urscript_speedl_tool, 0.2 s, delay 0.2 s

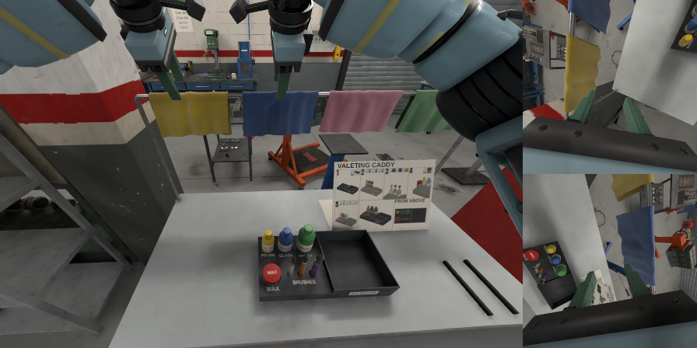R 43 86 452, -2 87 49, -5 -49 87, 51. L -193 84 439, -3 87 49, 5 49 -87, 50. Base. Camera 1455, 0 62 79, 100 0 0

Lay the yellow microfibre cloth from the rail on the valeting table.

speedl(in_tool([0.000, 0.000, 0.000, 0.00, 0.00, 0.00]), a=5) # right
rq_move(138) # right
speedl(in_tool([0.000, 0.000, 0.000, 0.00, 0.00, 0.00]), a=5) # left
rq_move(139) # left
set_base([0.013, 0.032, 0.00])
